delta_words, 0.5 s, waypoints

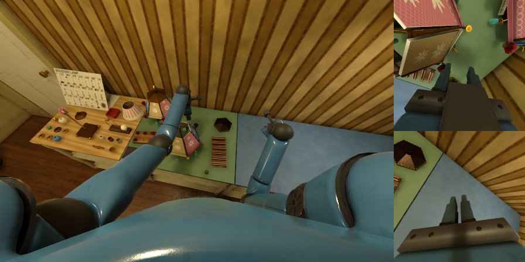R 402 609 416, 28 74 62, 75 -57 33, 13. L -59 692 563, 6 99 9, -22 -7 97, 41. Base. Camera 884, 0 84 54, 100 0 0

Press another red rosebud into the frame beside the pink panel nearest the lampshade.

R right 0 tipaway 0 L left 70 down 10 away 10 tipaway 1 cw 36 tipright 1 open 5 B500500500
